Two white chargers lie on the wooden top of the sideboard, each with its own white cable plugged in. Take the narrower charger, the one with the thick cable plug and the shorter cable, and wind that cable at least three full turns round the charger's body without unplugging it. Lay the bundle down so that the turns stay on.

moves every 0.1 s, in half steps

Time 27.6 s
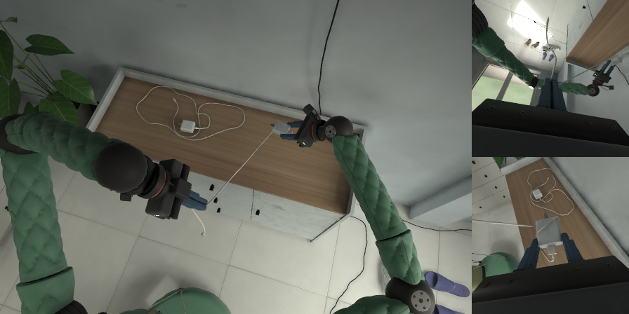C567 R539753382436568536550501587044e610733242 L478671292556582490517500598002e348686343

hold
L497498497
hold
R498494501
hold
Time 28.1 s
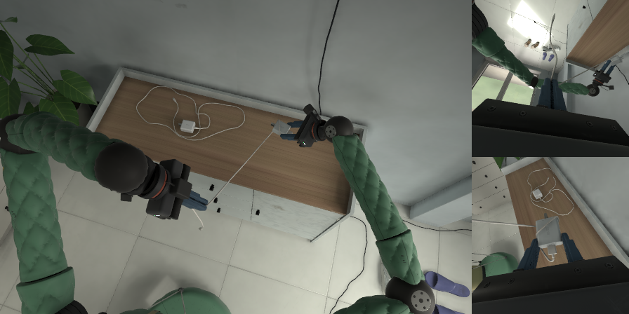C567 R539753383436568536550501587044e610733242 L478671292556582490517500599002e348686343

hold
hold
hold
hold
hold
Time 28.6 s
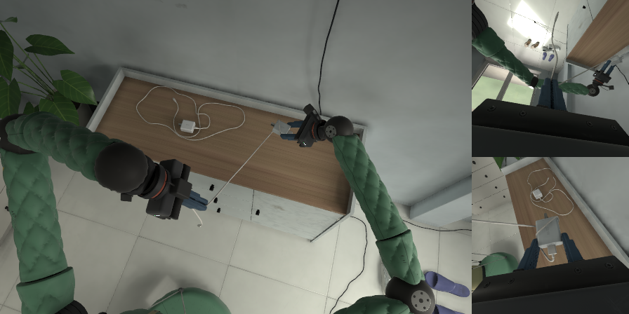C567 R539753383436568536550501587044e610733242 L478671292556582490517500599002e348686343

hold
hold
hold
hold
hold
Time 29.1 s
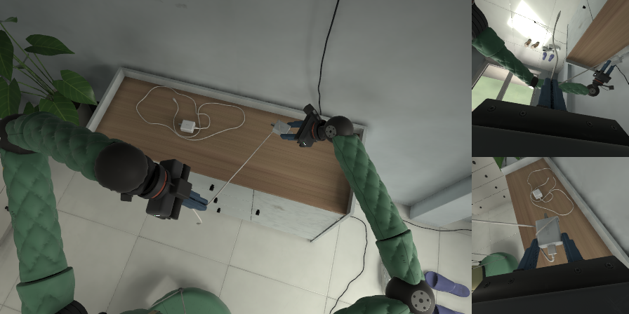C567 R539753383436568536550501587044e610733242 L478671292556582490517500599002e348686343

hold
hold
hold
hold
hold
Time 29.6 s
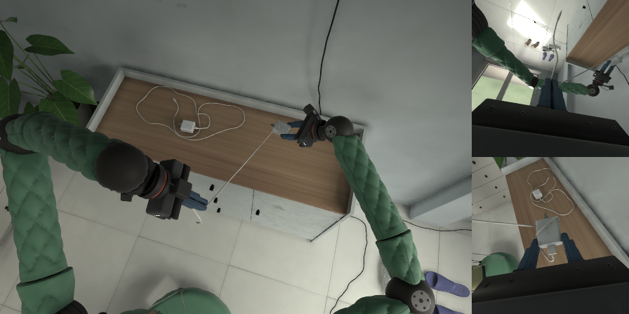C567 R539753383436568536550501587044e610733242 L478671292556582490517500599002e348686343

hold
R505456526499506498500 L490534472
R510416549499510498500 L484570444
R503392560501510498500e466454562 L487592435e491534513
R495388556502508501500e463452559 L495598439
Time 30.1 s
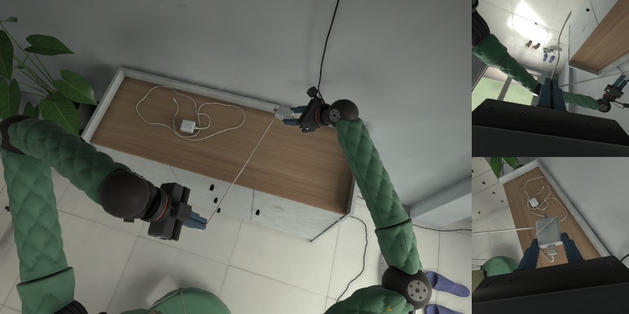C567 R540738392438568539554501584044e607727249 L477686282556582490517500599002e346689344

R494388545504508501500 L500602450
R499388534502506501500 L499606461
R504384522502506501500 L491610476
R507380510503504503500e475456528 L484612488e480568518
R504380499506502505500e478458519 L487612498e478572519
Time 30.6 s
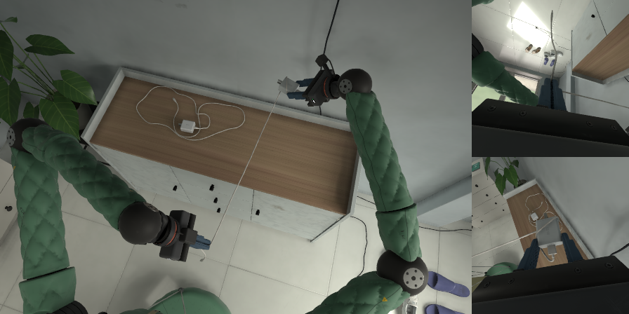C567 R541709398438566542557501582044e600715257 L476714276557582490517500599002e345699348

R497378490506500507500e480462516 L495612504e487576518
R491380482507500508500e482468516 L504614513e491584519
R487384477507498508500e482470511 L509610522e493588519
R482384468509498508500e486470508 L513610530e492588517
R476388459507496508500e488472503 L515606537e489588512
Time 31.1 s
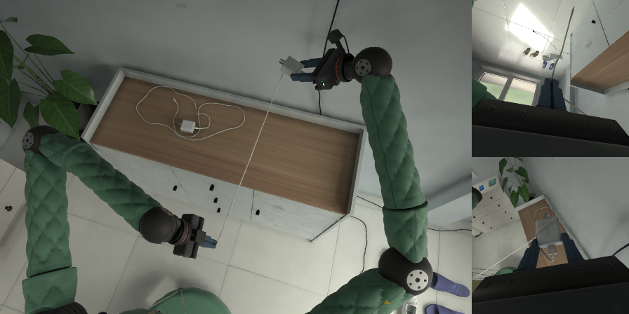C567 R539680393432559544555500584044e597705257 L478743281557582490517500598002e343717352

R472388448507494508500e491474498 L518602547e486588510
R472394439507492510500e495476497 L519598557e481588508
R470398432507490510500 L520594567e478586502
R468408426507490510500e500494500 L519586574e477576498
R462414419507490508500e504490486 L522580581e480566495
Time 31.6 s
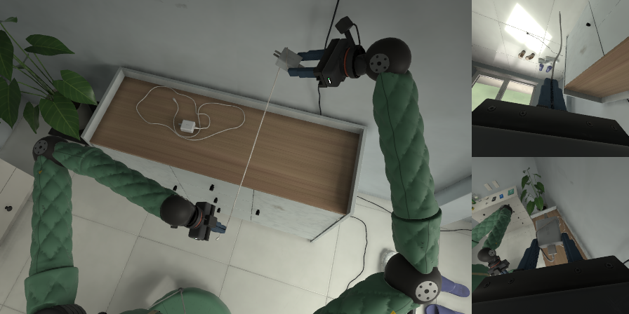C567 R532656376425552541548500588044e597698253 L484766297557582489518501598002e340736353

R460424414504488507500e506488484 L523572587
R457428404504486507500e508488479 L524564595
R456436400504484507500e511498480 L523556600
R459446395504484507500e514506477 L521548608
R460456391502482508500e517510474 L520538613
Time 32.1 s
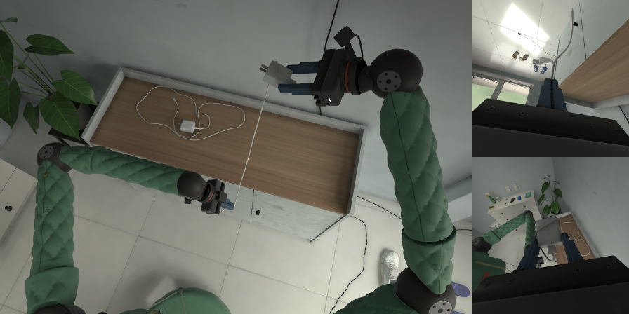C567 R522641352418547532537500593044e601695245 L490781322556582489518501598002e337747352

R463470388502482508500e521518471 L517528614
R465478385502482508500e523524470 L513516615
R466488383502482506500e523526466 L511506618
R464496383501482504500e523522464 L511496618
R465508385501482502500 L513486617
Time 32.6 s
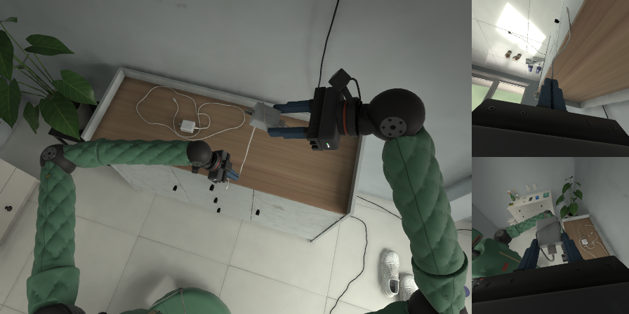C567 R514638324412543520523500597044e607699234 L494784352556582489518501598002e337750352

R467516387501482502500 L510478614
R469528388500482500500 L510468612
R472536389500482500500e524538455 L507460610e535490506
R473546393500484500500e525538451 L507448604e538480510
R474552395499484498500e523538450 L506440598e542478507
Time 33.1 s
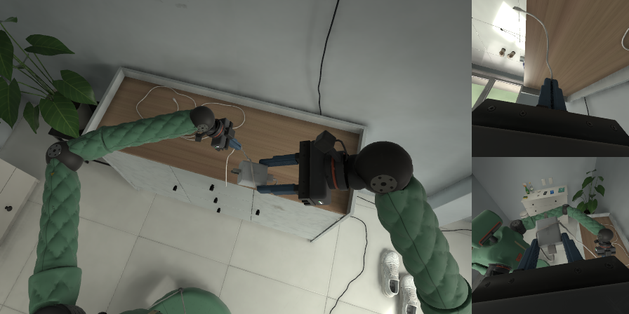C567 R507647297410543508509500600044e614706221 L497775380556582489518501598002e344747354

R472562398499484496500 L507432596e551480510
R473570406499486496500 L510428591e557474510
R469578415500488494500 L514420583e561468509
R467578424500488492500 L517420572e560464507
R477550450500492494500 L511444545
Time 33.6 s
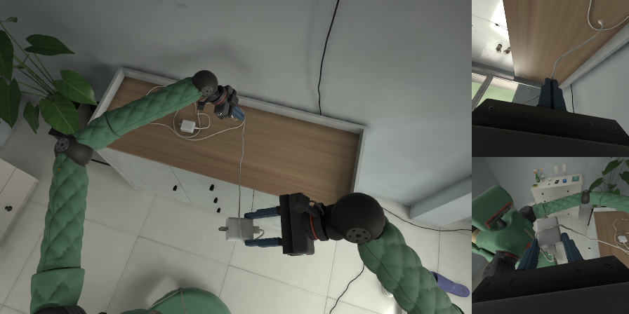C567 R501666276412547498498500600044e619715207 L501756401556582489518501598002e355738356

R488516481 L501476516
hold
hold
hold
hold
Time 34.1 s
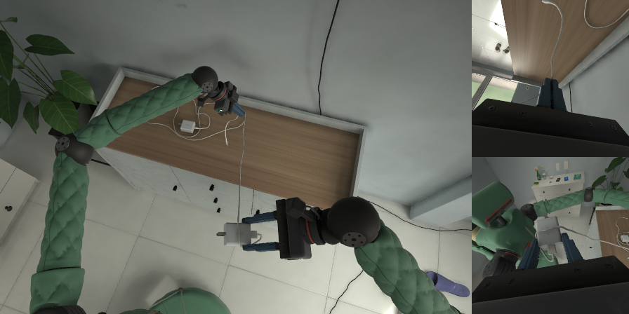C567 R500667275412548498498500600044e619715205 L500756402556582490517500598002e357737356

L501496498
L501496498
hold
hold
hold
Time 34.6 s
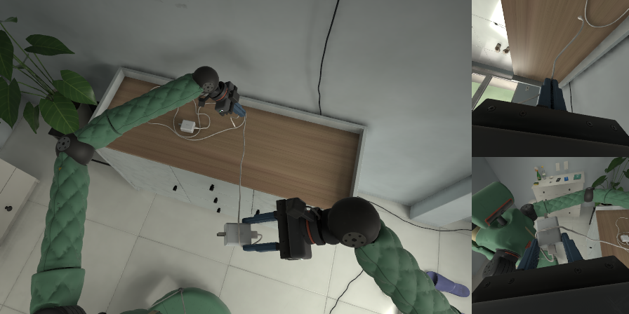C567 R500667275412548498498500600044e619715205 L501755402556582490517500598002e357737356

hold
hold
hold
hold
hold
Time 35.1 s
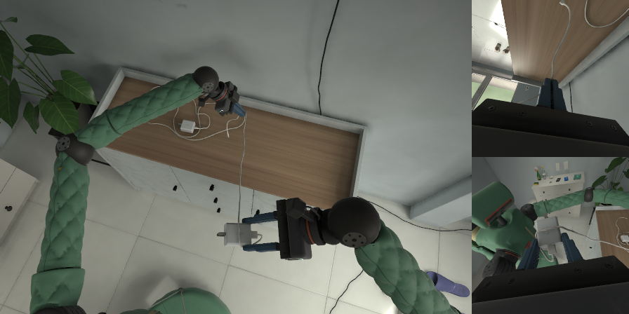C567 R500667275412548498498500600044e619715205 L501755402556582490517500598002e357737356

hold
hold
hold
hold
hold
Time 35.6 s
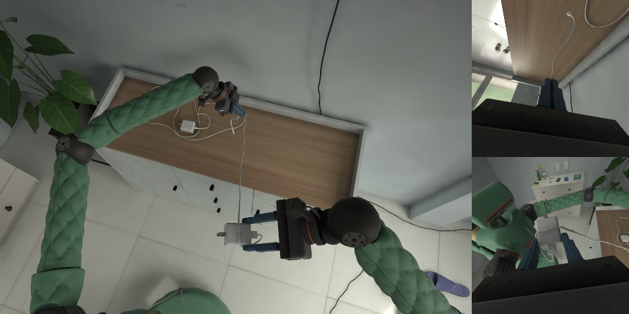C567 R500667275412548498498500600044e619715205 L501755402556582490517500598002e357737356

hold
hold
hold
hold
hold
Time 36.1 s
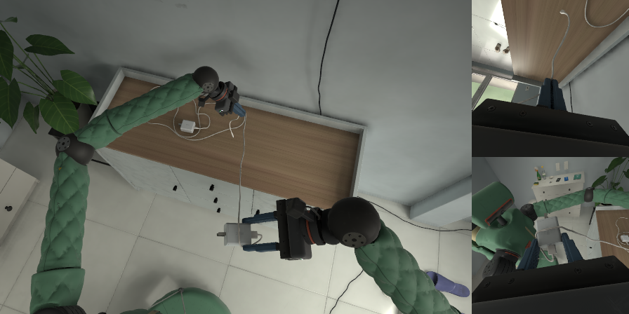C567 R500667275412548498498500600044e619715205 L501755402556582490517500598002e357737356

hold
hold
hold
hold
hold
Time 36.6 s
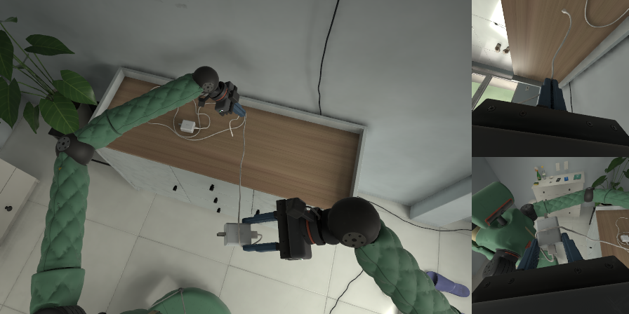C567 R500667275412548498498500600044e619715205 L501755402556582490517500598002e357737356

hold
hold
hold
hold
hold
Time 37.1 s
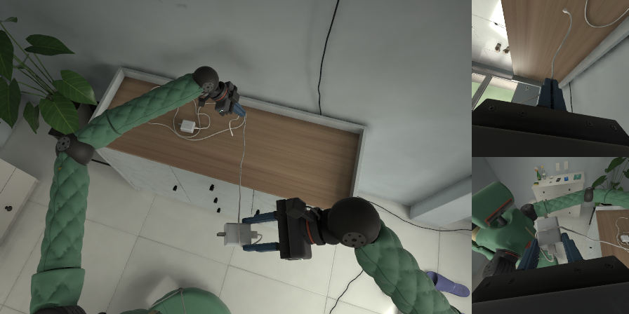C567 R500667275412548498498500600044e619715205 L501755402556582490517500598002e357737356

hold
R515464523499504504500 L483530472
R534430551500508508500 L469562442
R540416574500510508500 L461580424e443548492
R536422579499512504500 L466572418e445540489
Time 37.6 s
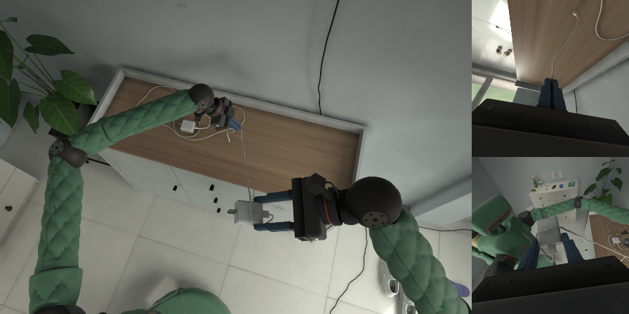C567 R507655286410544502503500600044e618713211 L496768391556582490517500599002e348743355

R535426586501514504500 L471566408e455538490
R532432589501514504500 L477558400e462534490
R527444594501514502500 L482548397e471530492
R523452600501516502500 L486544394e477528492
R523460606502516499500 L487536389e479518494
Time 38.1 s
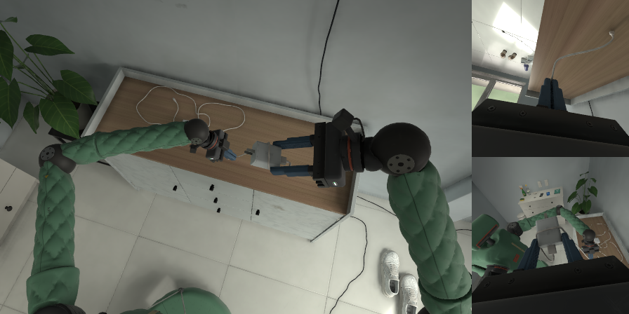C567 R515642308410542512514501599044e612705225 L492781368557582490517500599002e337749352

R525468607502518499500 L484526388
R527480607502518499500e474482553 L482516387
R530484610502518499500e475480549 L482506382
R529496608501518498500 L482496382
R527506609499518496500 L483488384
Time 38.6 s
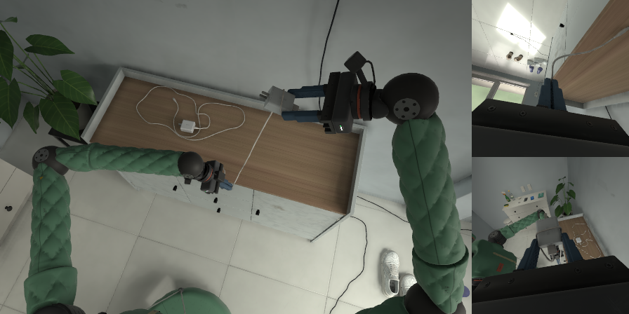C567 R523638338414544526529500596044e606698237 L487784336557582490517500599002e331750350

R529518608498518494500 L480478387
R533526607498518494500e475494549 L476468388e501484502
R537536600500518494500e479500542 L474458395e501476502
R543546596500518494500e481506541 L470448396e501470502
R540556588498516494500e485516540 L468440403e501468504
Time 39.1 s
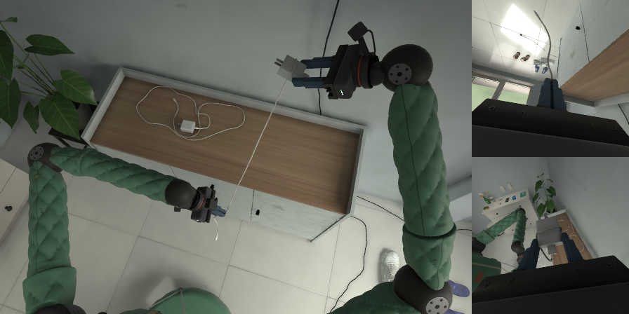C567 R533648365421549537543501590044e601697246 L481775310557582491517500599002e331744350

R542564586498516494500e487518535 L465430408e502460501
R538574581498514492500e490512524 L467422414e504454501
R535578571498512492500e488526537 L469418424e507450502
R531584564495512491500e488534539 L471408429e508442500
R527592559495510491500e491536534 L473406437e505440496
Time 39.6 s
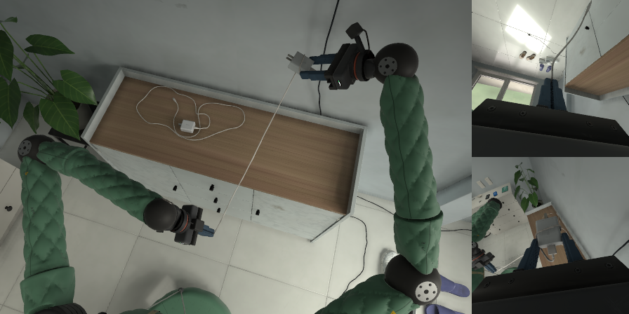C567 R542668384429555543552501585044e599702253 L474754290557582490517500599002e332730351

R527596550495510491500e497532524 L474396445
R526602540495508491500e501536516 L472392454
R523604529495506491500 L473390466
R517602522495506491500 L478394473
R508564512 L485428486
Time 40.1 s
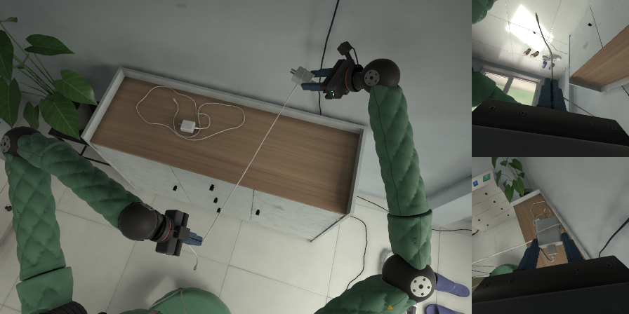C567 R549695393435562544557501582044e601710254 L468728281556582490517500599002e332711348

R501522504
L498496499
hold
hold
hold
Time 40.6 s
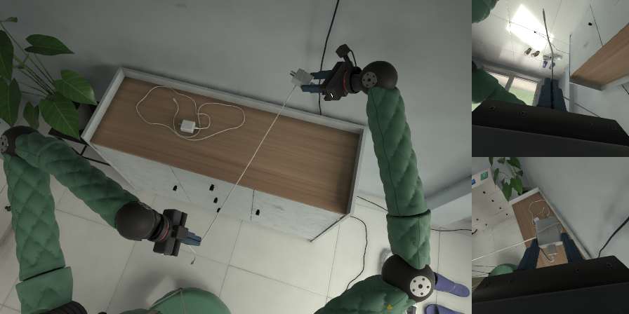C567 R549696393436563544557501582044e601711254 L468727281556582490517500598002e332710348

L497498497
hold
hold
hold
hold
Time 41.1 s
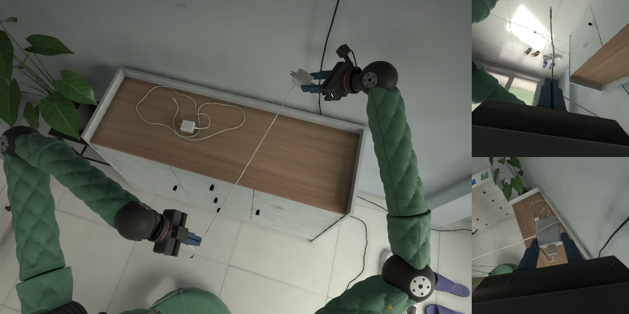C567 R549696393436563544557501582044e601711254 L468727280556582490517500599002e332710348

hold
hold
hold
hold
hold
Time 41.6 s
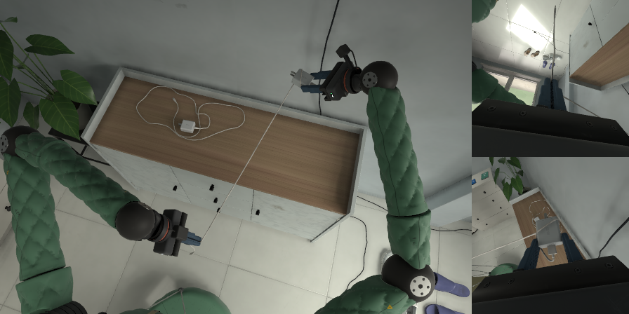C567 R549696393435563544556501583044e601711254 L468727281556582490517500599002e332710348

hold
hold
hold
hold
hold
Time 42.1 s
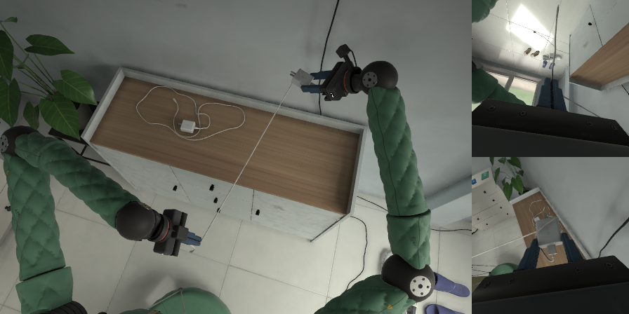C567 R549696393435563543556501583044e601711254 L468727281557582490517500599002e332710347

hold
hold
hold
hold
hold
